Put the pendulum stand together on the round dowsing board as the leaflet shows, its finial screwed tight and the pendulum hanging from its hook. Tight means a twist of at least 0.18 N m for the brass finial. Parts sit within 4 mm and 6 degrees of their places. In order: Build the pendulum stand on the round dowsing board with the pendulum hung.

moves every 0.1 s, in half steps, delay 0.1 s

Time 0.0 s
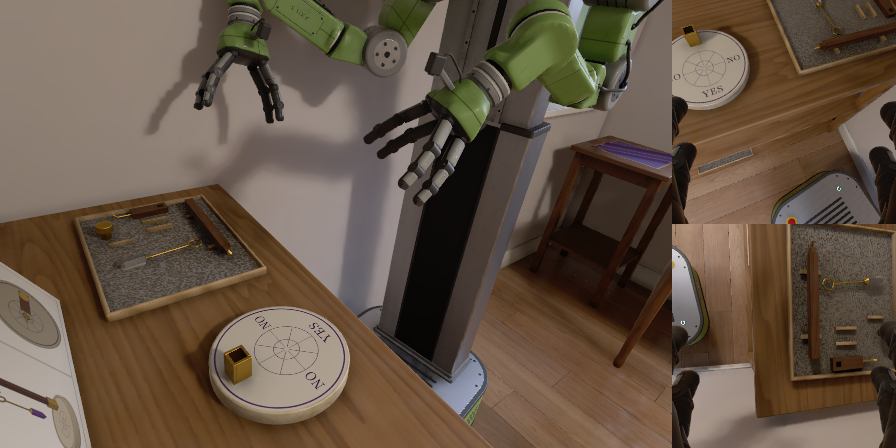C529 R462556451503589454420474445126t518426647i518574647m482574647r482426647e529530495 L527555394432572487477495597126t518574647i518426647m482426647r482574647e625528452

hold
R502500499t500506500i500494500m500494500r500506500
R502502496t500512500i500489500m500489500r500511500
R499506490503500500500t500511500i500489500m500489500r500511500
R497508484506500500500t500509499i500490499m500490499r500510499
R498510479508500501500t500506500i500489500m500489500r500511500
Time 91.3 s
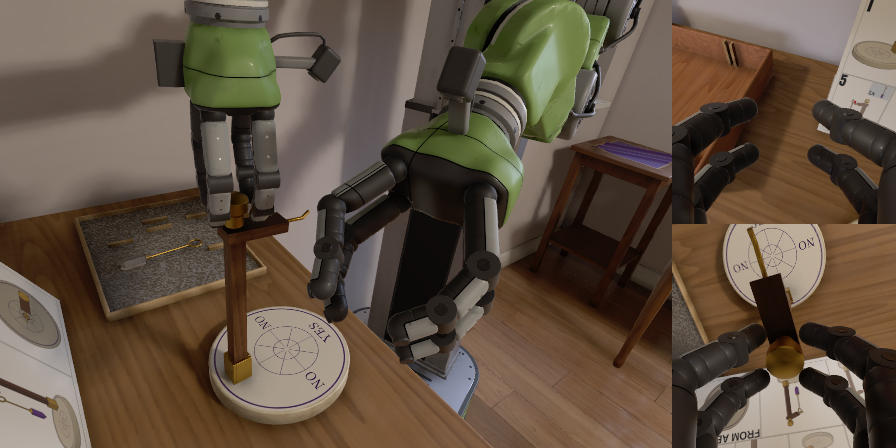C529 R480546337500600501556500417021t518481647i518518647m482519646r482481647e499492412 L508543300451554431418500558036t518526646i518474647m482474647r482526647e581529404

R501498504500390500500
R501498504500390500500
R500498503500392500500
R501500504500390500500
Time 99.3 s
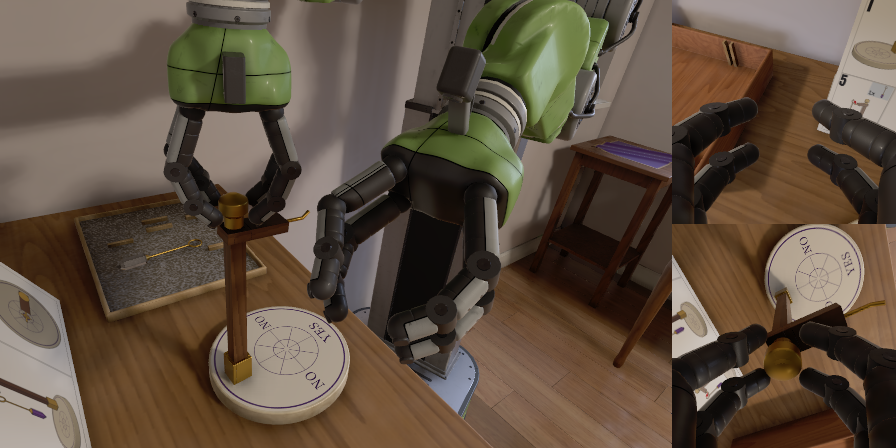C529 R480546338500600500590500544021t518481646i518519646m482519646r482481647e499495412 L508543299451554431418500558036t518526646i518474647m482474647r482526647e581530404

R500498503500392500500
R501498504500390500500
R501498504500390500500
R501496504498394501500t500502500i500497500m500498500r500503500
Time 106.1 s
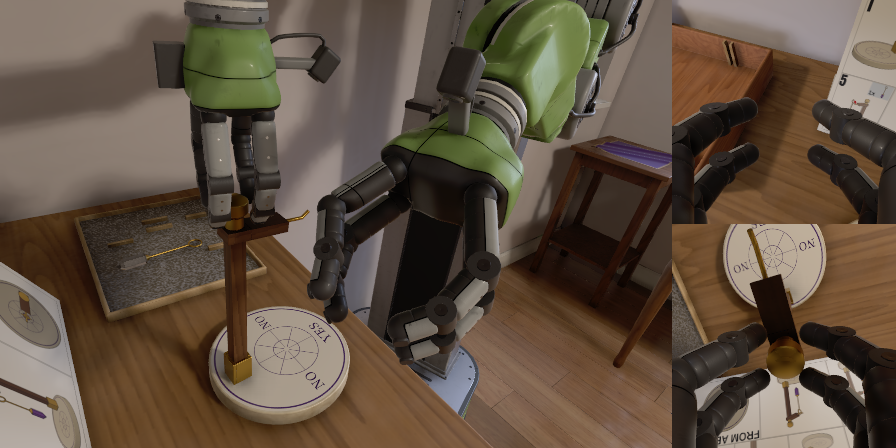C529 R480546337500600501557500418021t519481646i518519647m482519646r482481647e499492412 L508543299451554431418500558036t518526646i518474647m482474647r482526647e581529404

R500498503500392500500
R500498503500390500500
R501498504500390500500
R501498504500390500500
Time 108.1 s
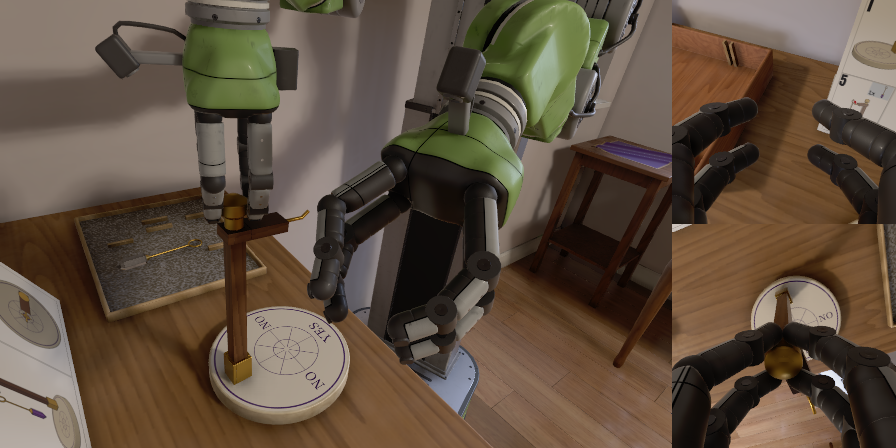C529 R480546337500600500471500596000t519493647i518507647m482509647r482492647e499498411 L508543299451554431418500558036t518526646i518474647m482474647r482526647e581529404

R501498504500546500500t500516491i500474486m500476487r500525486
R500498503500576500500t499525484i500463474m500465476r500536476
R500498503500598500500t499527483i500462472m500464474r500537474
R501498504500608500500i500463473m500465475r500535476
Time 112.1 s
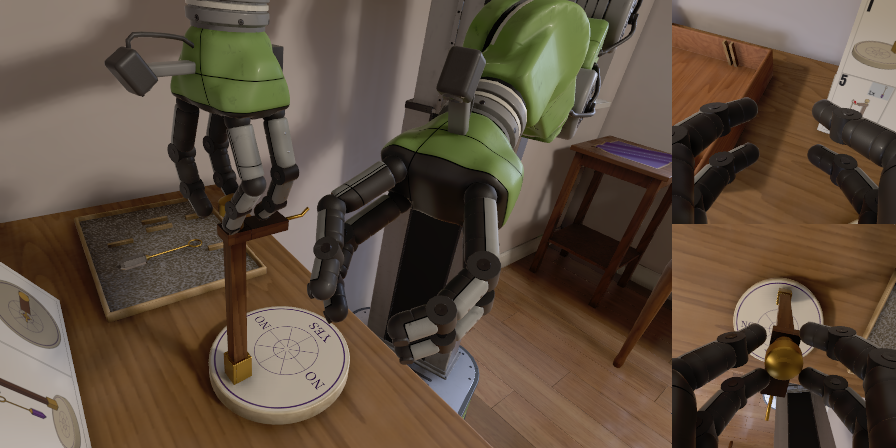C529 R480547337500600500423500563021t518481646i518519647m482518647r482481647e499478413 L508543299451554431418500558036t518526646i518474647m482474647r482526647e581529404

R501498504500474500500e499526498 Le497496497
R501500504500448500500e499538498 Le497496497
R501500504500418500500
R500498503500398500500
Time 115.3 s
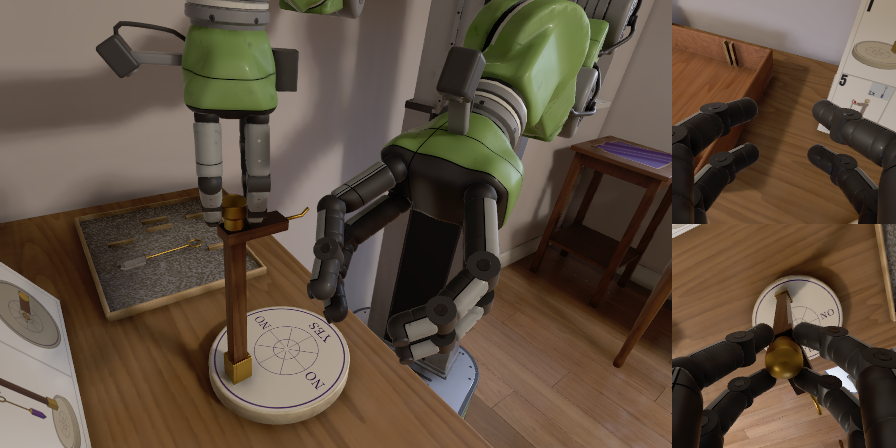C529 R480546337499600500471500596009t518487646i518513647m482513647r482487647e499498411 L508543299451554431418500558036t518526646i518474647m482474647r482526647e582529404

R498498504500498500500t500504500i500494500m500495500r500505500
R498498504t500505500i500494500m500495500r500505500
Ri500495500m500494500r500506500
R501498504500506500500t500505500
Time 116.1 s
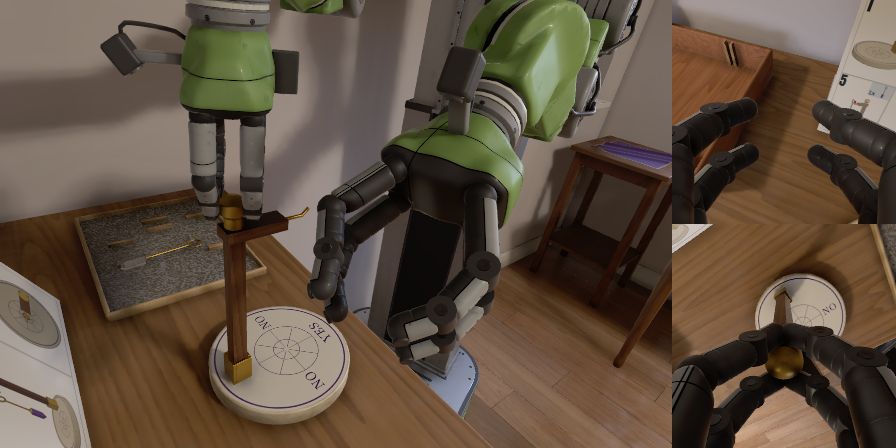C529 R480546337500600500505500600000t519495646i518504647m482505646r482495646e499498412 L508543299451554431418500558036t518526646i518474647m482474647r482526647e582529404

R500498503500606500500
R501498504501606502500r500537473
R501498504500606500500
R501498504500606500500
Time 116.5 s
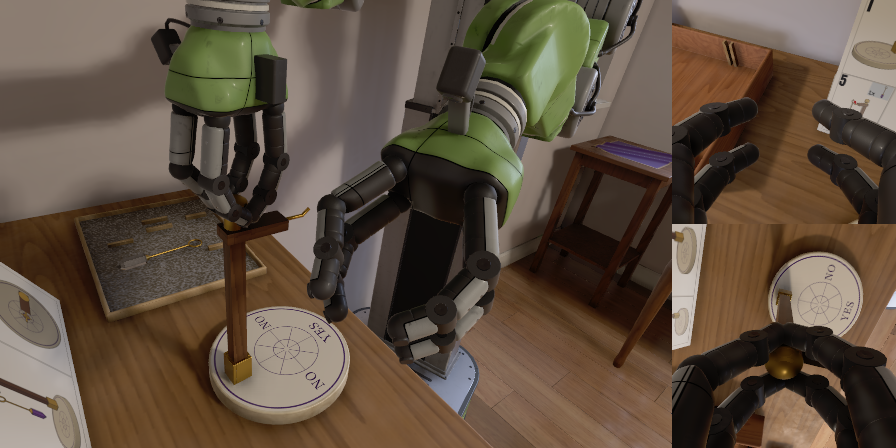C529 R480546337500600500574500568000t519495646i518505646m482505646r482495646e499495412 L508543299451554431418500558036t518526646i518474647m482474647r482526647e582529404

R498498504500606500500
R500498503500606500500
R501498504500606500500
R501498504500606500500
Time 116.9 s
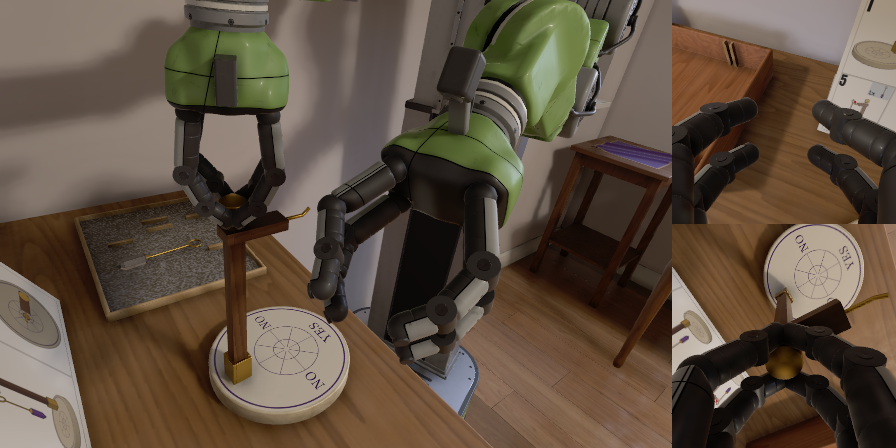C529 R480546337500600501600500496000t519495646i518505646m482505646r482495646e499492412 L508543299451554431418500558036t518526646i518474647m482474647r482526647e582529404

R501498504500608500500
R500498503500600500500
R500498503500580500500
R500498506500556500500t499524485i500464474m500465475r500535475
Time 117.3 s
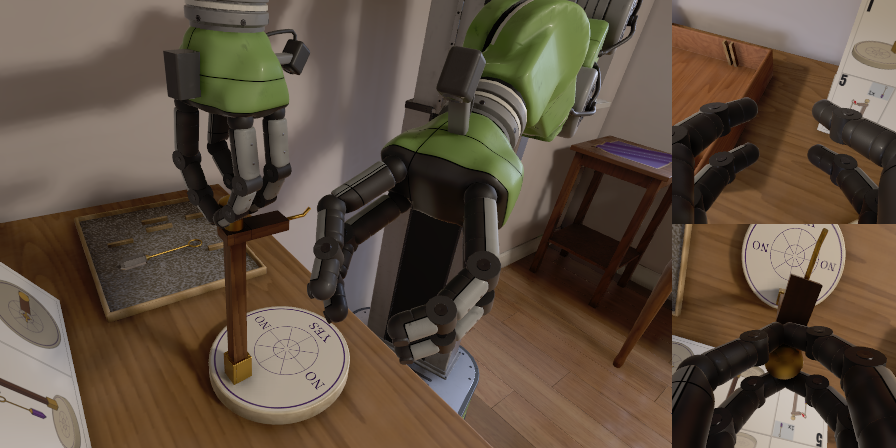C529 R480546337500600501574500432000t519495646i518505646m482505646r482495646e499489412 L508543299451554431418500558036t518526646i518474647m482474647r482526647e582529404

R500498506500532500500t499512492i500479486m500479486r500520486
Rt499491499i500505498m500505498r500495498
R500498503498502501500t500482500i500521500m500520500r500480500
Rt500481501i500522501m500520501r500480501
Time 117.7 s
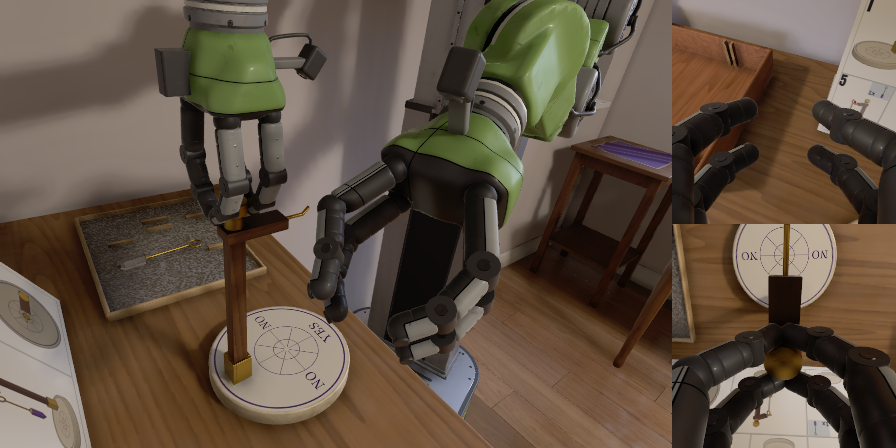C529 R480547337500600501563500422006t518487645i518509645m482510645r482490645e499488412 L508543299451554431418500558036t518526646i518474647m482474647r482526647e582529404

R501496504500500500500i500521502m500519502r500482502
Rt500495501i500510501m500509501r500492501
Ri500502500m500503500r500497500
Rm500499500
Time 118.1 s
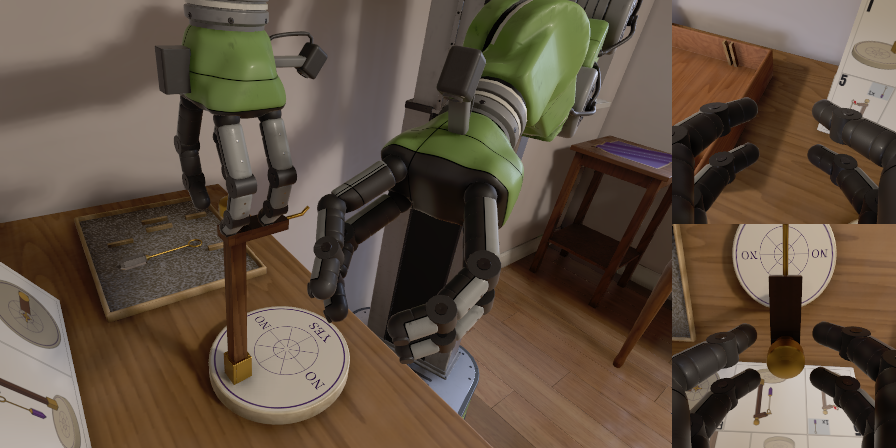C529 R480546337500600501563500422038t519474647i518528647m482527647r482474647e499488412 L508543300451554431418500558036t518526646i518474647m482474647r482526647e582529404

Ri500498500
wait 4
Rt500501500i500499500m500499500r500501500
hold
Rt500499500i500500499m500501500
R505502506t500499500i500501500m500501500
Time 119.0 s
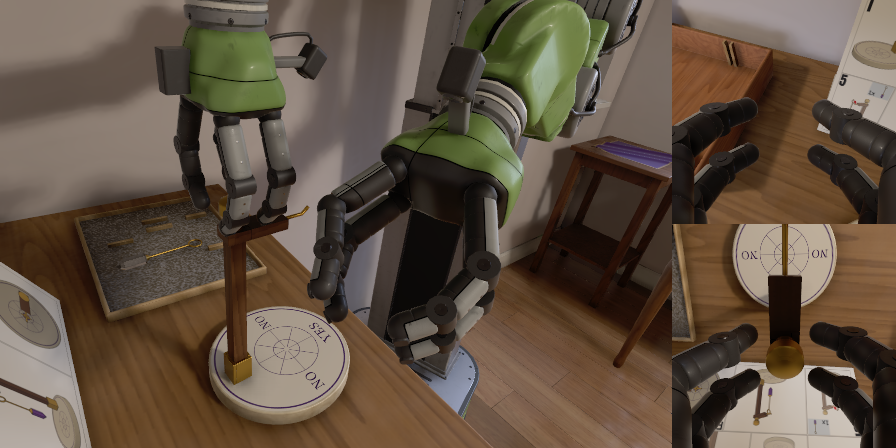C529 R480546337500600501563500422034t519475647i518525647m482525647r482474646e499488412 L508543299451554431418500558036t518526646i518474647m482474647r482526647e582529404

R509508511i500501500
R514516514
R517522517
R516520516
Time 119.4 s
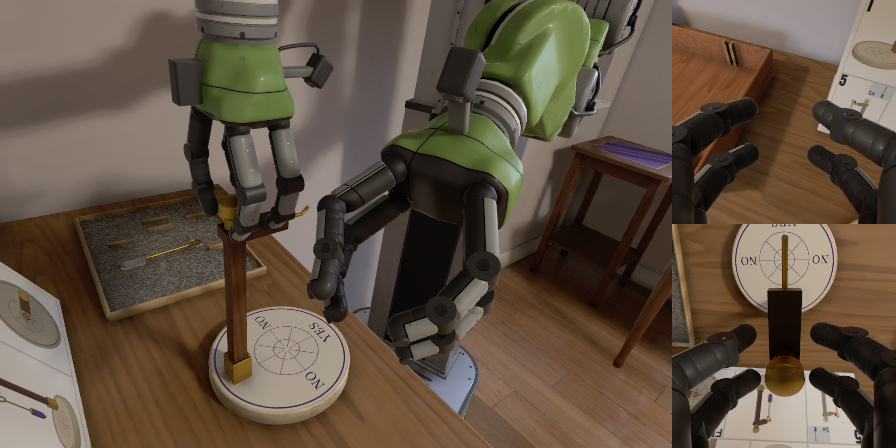C529 R483550339500600501563500422036t519474647i518526646m482526647r482474646e501492414 L508543299451554431418500558036t518526646i518474647m482474647r482526647e582529404

R513516512
R508508509499502498500
R502504506
hold
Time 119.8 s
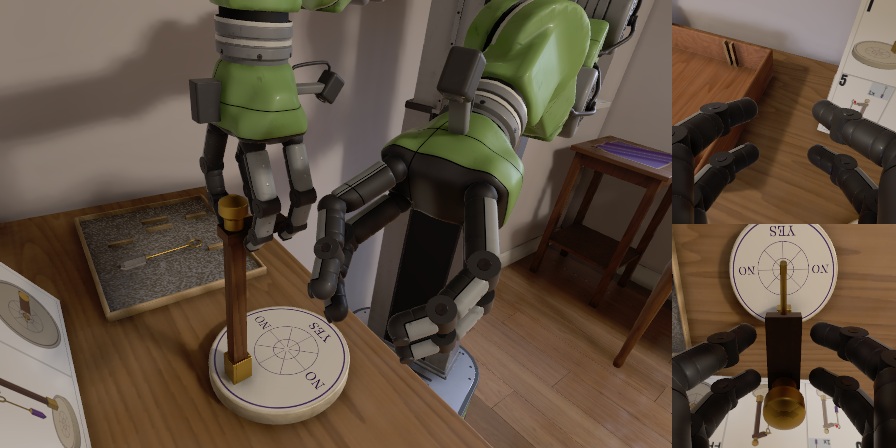C529 R485552341501600500562500422036t519474647i518526646m482526647r482474646e501494416 L508543299451554431418500558036t518526646i518474647m482474647r482526647e582529404

Rt500502500i500499500m500498500r500501500
Rt500508500i500493500m500493500r500507500
Rt500505500i500489500m500489500r500510500
Rt500505500i500495500m500495500r500504500
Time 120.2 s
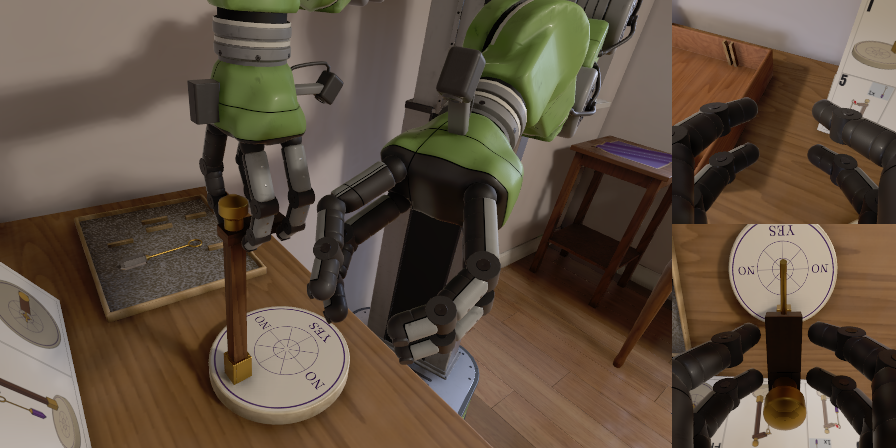C529 R484552341501600500562500422025t519480647i518521647m482521647r482480646e501494416 L508543299451554431418500558036t518526646i518474647m482474647r482526647e582529404

Rt500505500i500495500m500495500r500504500
Rt500506498i500494498m500493498r500507498
Rt500511496i500484494m500483494r500516494
Rt500515493i500476489m500477489r500523490
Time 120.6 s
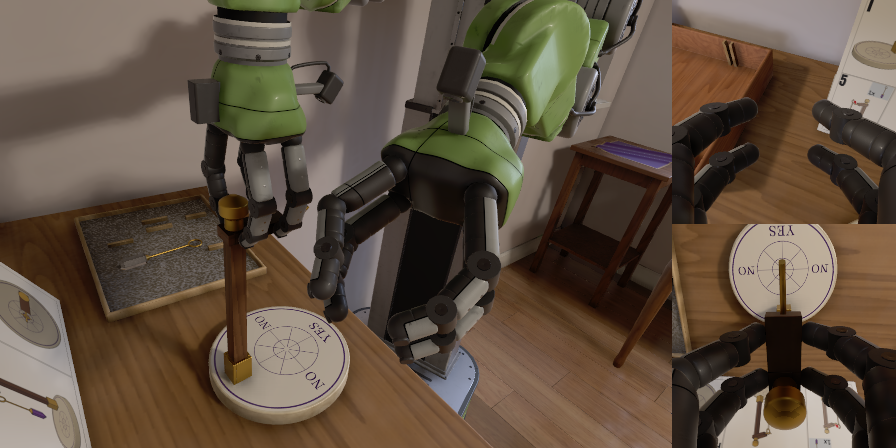C529 R484552341501600500562500422019t519482646i518518646m482518647r482482646e501494416 L508543299451554431418500558036t518526646i518474647m482474647r482526647e582529404

Rt500514494i500478490m500478490r500521491
R500496503498496501500i500479491m500479491
R500496506498490501500i500479491m500479491r500521491
R500498506500488500500t500514494r500522491
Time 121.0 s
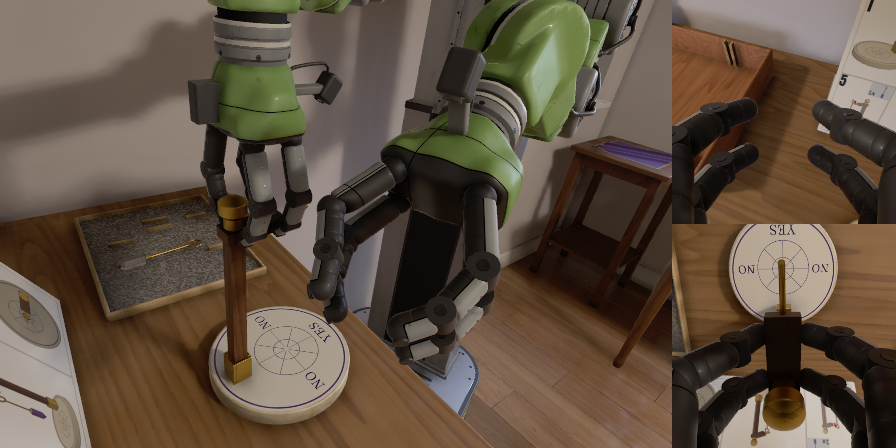C529 R484552341500600500565500424018t519483646i518517646m482517646r482482646e501495417 L508543299451554431418500558036t518526646i518474647m482474647r482526647e582529404

R500498506500488500500t500512495i500481492m500482492r500519492
Rt500505498i500492497m500492497r500508497
Rt500499500i500501500m500501500r500499500
Rt500499500r500499500
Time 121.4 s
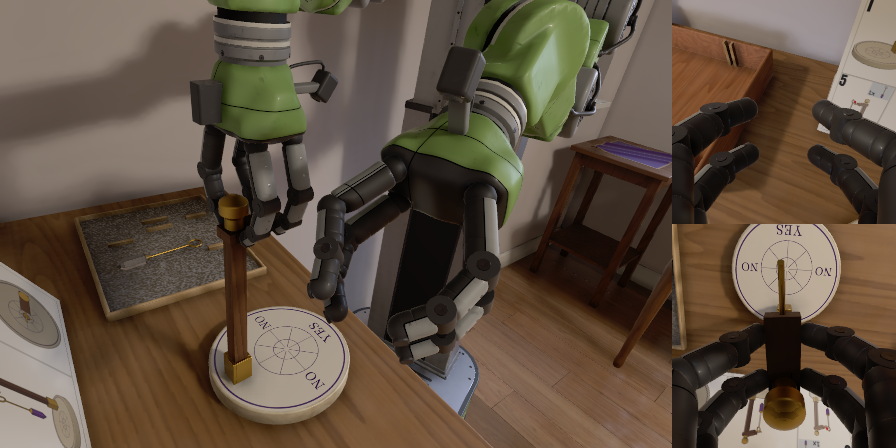C529 R484552341500600500569500428021t519481646i518519646m482518646r482481646e501495417 L508543299451554431418500558036t518526646i518474647m482474647r482526647e582529404

Rt500499500i500501500m500501500r500499500
Rt500498500i500502500m500502500r500498500
Rt500496500i500504500m500505500r500496500
Rt500495500i500505500m500505500r500495500
Rm500504500
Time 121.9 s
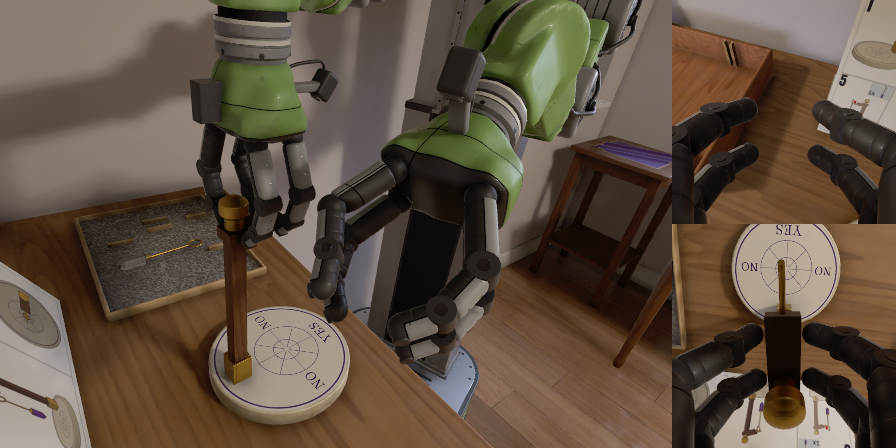C529 R484552341500600500569500428029t519477647i518522646m482523647r482477646e501495417 L508543299451554431418500558036t518526646i518474647m482474647r482526647e582529404

hold
hold
R497494500
R492488496
R488480492
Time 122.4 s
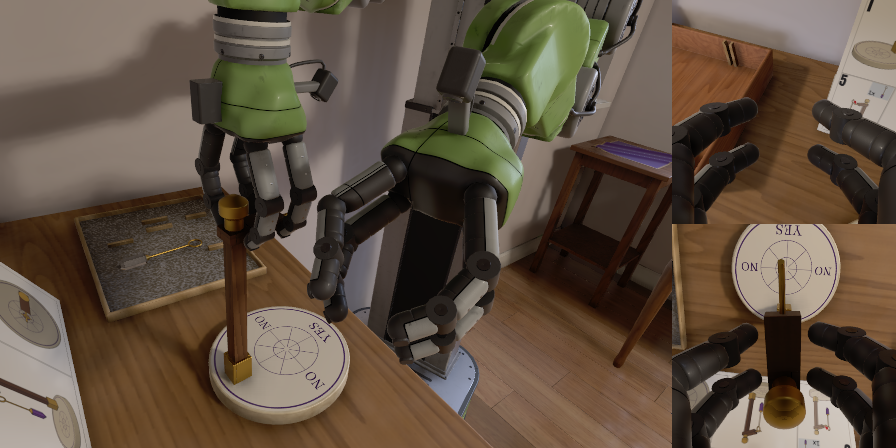C529 R484552340500600500569500428033t519475647i518524646m482525647r482475646e501494416 L508543299451554431418500558036t518526646i518474647m482474647r482526647e582529404

R485474489
R487476490
R489480493
R494488500
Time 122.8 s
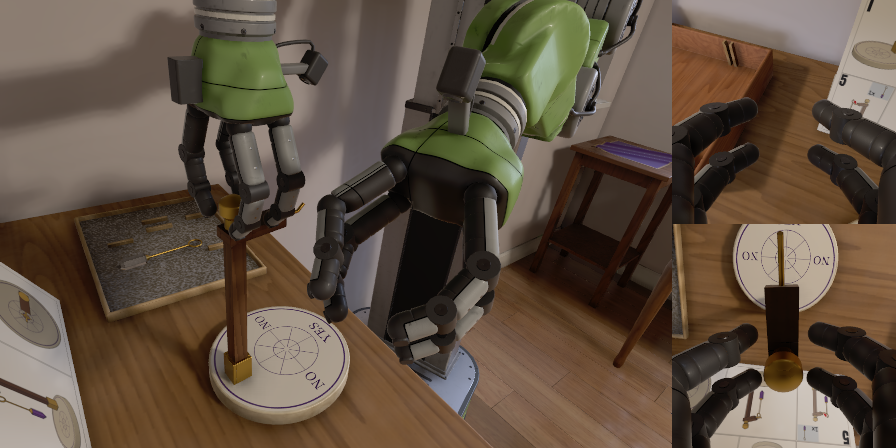C529 R481547338500600500569500428033t519475647i518524646m482525647r482475646e499489413 L508543299451554431418500558036t518526646i518474647m482474647r482526647e582529404

hold
hold
hold
R500498503500484500500t500504500i500496500m500496500r500504500
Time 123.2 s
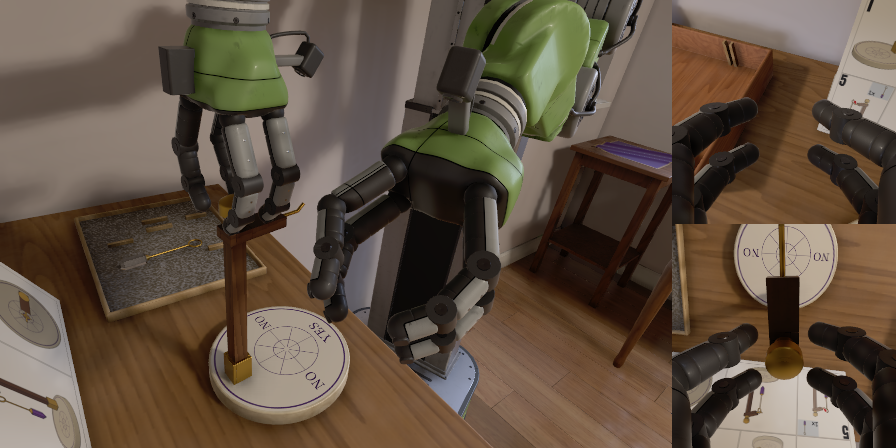C529 R480546337500600500569500428033t519475647i518525646m482525647r482475646e499489413 L508543300451554431418500558036t518526646i518474647m482474647r482526647e582529404

R500500503500470500500t500505500m500495500r500505500
R500498503500464500500t500505500i500496500m500495500
R500498503500468500500t500505500i500496500m500495500r500505500
R503498503500480500500t500502499i500497499m500496499r500503499
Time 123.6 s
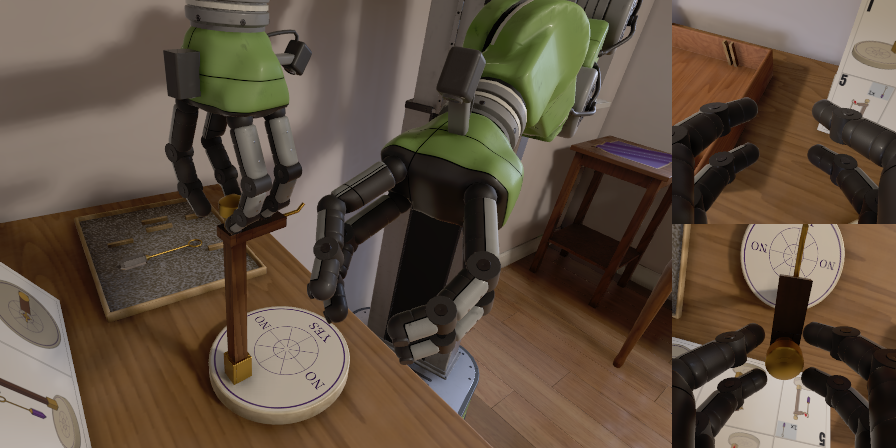C529 R480546337500600500584500445023t519481647i518520646m482519647r482480646e499489412 L508543299451554431418500558036t518526646i518474647m482474647r482526647e582529404

Rt500509497i500487496m500487496r500513496
R501498504t500501500i500499500m500499500r500501500
Rt500505499i500493498m500492498r500508498
Rt500498502i500503502m500502502r500497502
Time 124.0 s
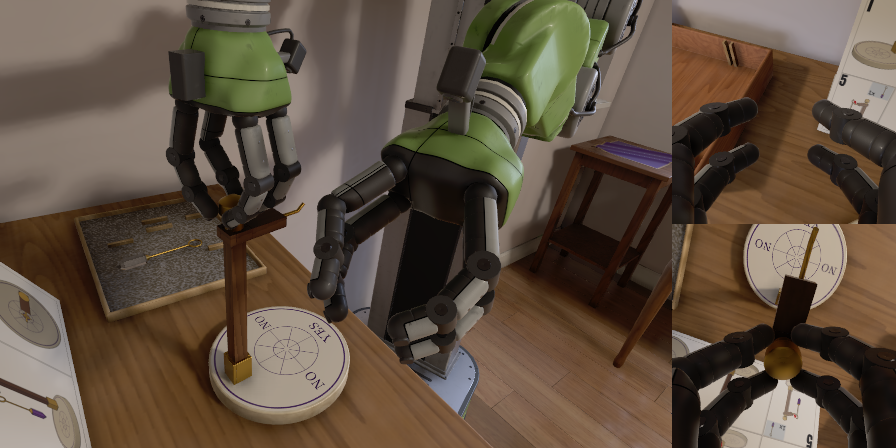C529 R480546337500600500585500448012t519486645i518514645m482513645r482486645e499489412 L508543299451554431418500558036t518526646i518474647m482474647r482526647e582529404

Rt500502502i500499502m500498502r500501502
Rt500502501i500499502m500499502r500501502
Rt500505500i500497501m500496501r500504501
Rt500506500i500495500m500494500r500505500
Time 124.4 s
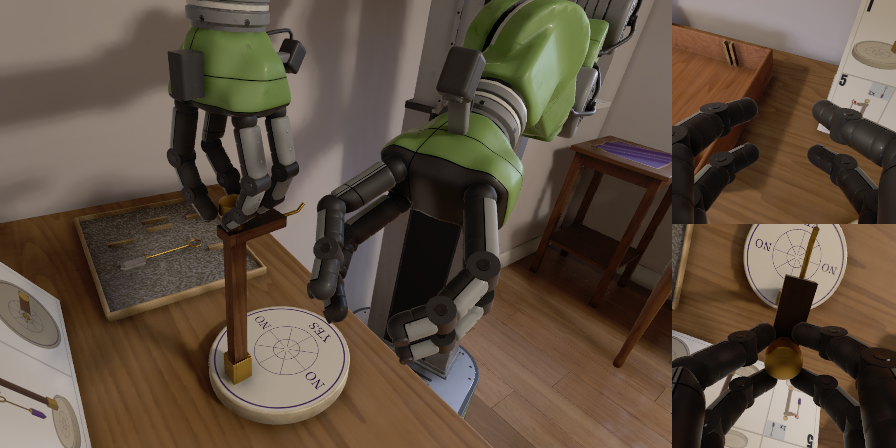C529 R480546337500600500585500448008t519489647i518512647m482510647r482488647e499489412 L508543299451554431418500558036t518526646i518474647m482474647r482526647e582529404

Rt500505500i500495500m500494500r500506500
Rt500505500i500495500r500506500
Ri500497500r500502500
Rt500511494i500485492m500483491r500516492
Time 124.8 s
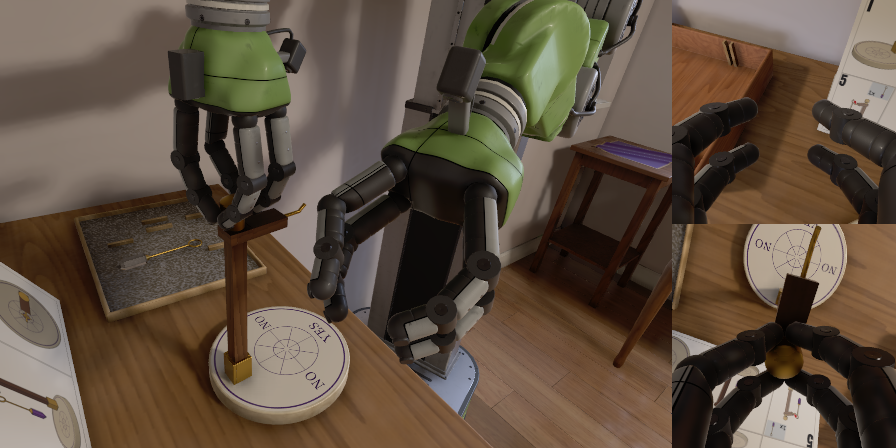C529 R480546337500600500585500448000t519493647i518509647m482507648r482492648e499489412 L508543300451554431418500558036t518526646i518474647m482474647r482526647e582529404

Rt500522488i500469482m500468480r500531481
Rt499528482i500462473m500461471r500539472
R500496503500502500500t499526483r500537473
R501496504500520500500
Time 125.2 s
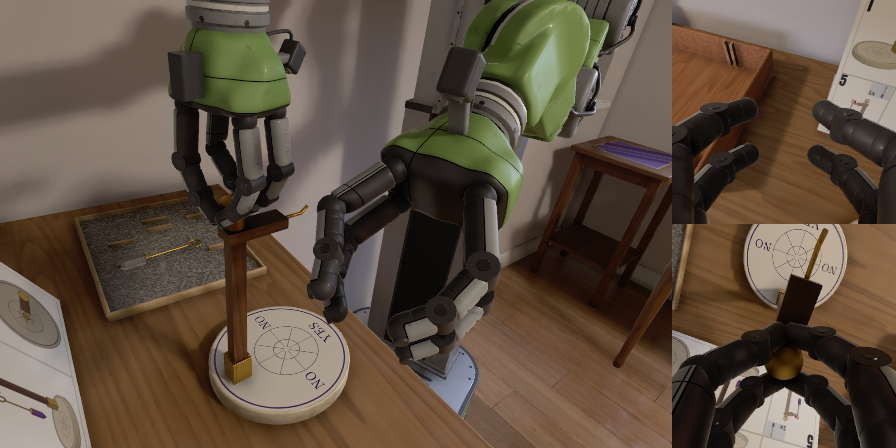C529 R480547337500600501585500448000t519497646i518506646m482505646r482495646e499489412 L508543299451554431418500558036t518526646i518474647m482474647r482526647e582529404

R501496504498542501500i500464475
R501498504498568501500
R500496503500588500500
R501496504500598500500e497486497
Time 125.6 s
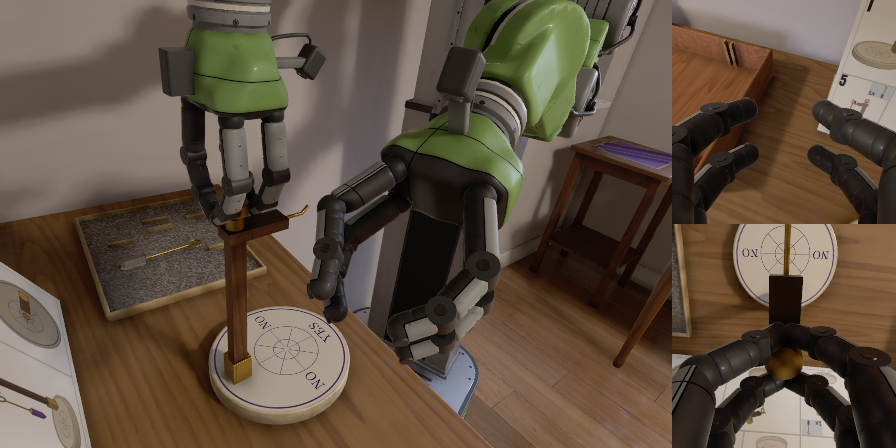C529 R480547337500600500553500415000t519497646i518506646m482505646r482495646e499487412 L508543300451554431418500558036t518526646i518474647m482474647r482526647e582529404

R501496504500600500500
R501498504500600500500e500496500
R500496503498598501500
R500496503498598501500
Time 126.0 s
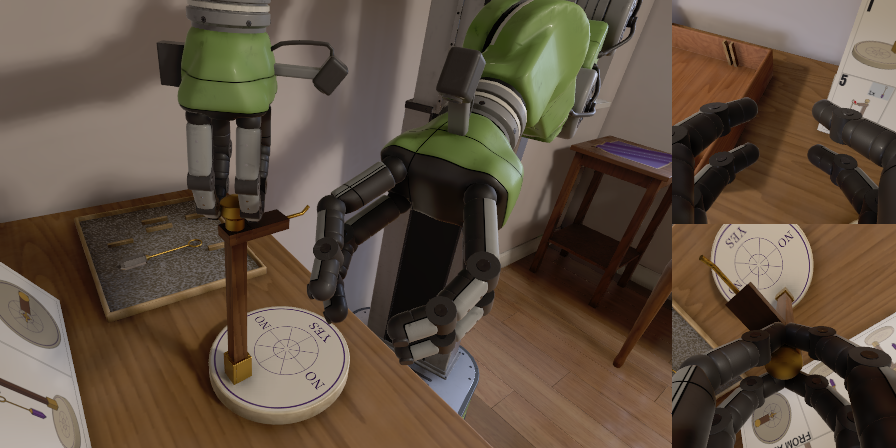C529 R480547337500600500483500402000t519496646i518506646m482505646r482495646e499486413 L508543299451554431418500558036t518526646i518474647m482474647r482526647e581529404

R501496504500600500500
R501496504499600498500
R501498504500596500500
R501498504500580500500
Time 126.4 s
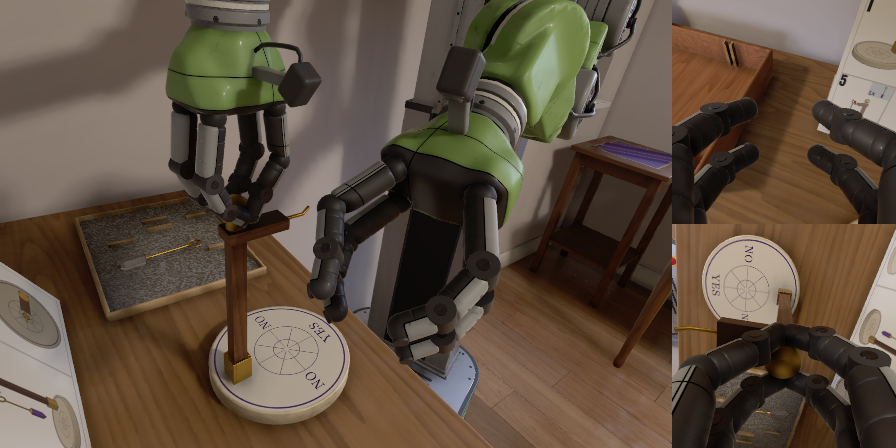C529 R480546337500600500422500438000t519496646i518506646m482505646r482496646e499481413 L508543299451554431418500558036t518526646i518474647m482474647r482526647e581529404

R501498504500558500500t499525484m500463473r500535475
R500498503498532501500t499515490i500476485m500474483r500524484
Rt499495498i500500496m500499495r500499496
Rt499482501i500518501m500518500r500481501
